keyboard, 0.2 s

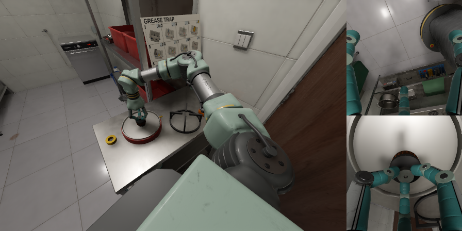R -197 491 480, 0 100 0, 74 0 67, 20, tips 0 -17 146, 18 10 147, -14 9 146. L -502 327 -62, 0 100 0, 69 0 73, 142, tips 0 82 147, 71 -41 147, -71 -41 147. Base. Head -47 45. Camera 598, 0 70 71, 100 0 0

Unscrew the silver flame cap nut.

R> q25 x15
